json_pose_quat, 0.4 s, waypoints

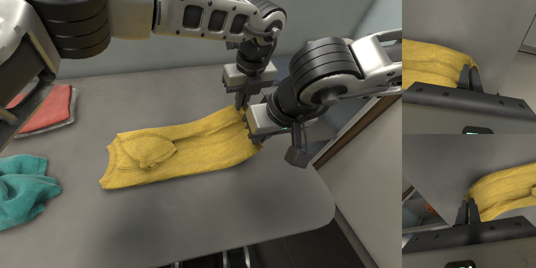R 359 -135 864, 27 5 -96, -19 98 0, 5. L 479 -112 865, 11 -1 -99, 18 -98 3, 5. Base. Head 0 50. Camera 117 0 1174, 64 0 -77, 0 -100 0
{"right": {"position": [0.359, -0.135, 0.864], "rotation": [0.138, -0.095, 0.986, 0.014], "gripper": 0.005}, "left": {"position": [0.479, -0.112, 0.865], "rotation": [0.012, 0.994, 0.093, 0.053], "gripper": 0.005}, "base": [0.000, 0.000, 0.000], "head": [0.000, 0.879]}

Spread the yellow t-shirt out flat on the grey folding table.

{"right": {"position": [0.352, -0.100, 0.912], "rotation": [0.137, -0.095, 0.986, 0.013], "gripper": 0.006}, "left": {"position": [0.472, -0.076, 0.914], "rotation": [0.024, 0.994, 0.094, 0.053], "gripper": 0.000}}
